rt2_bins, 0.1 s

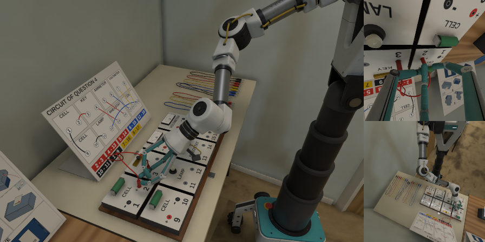R 634 233 86, 67 30 -68, 31 72 62, 20, tips 0 1 198, 24 15 196, 18 -10 178. Base. Camera 444 753 711, 9 -79 -60, -99 -12 0

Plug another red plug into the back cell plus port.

0 124 121 141 128 134 126 227 128 125 128 128 127 129 128 128 128 128 128 128
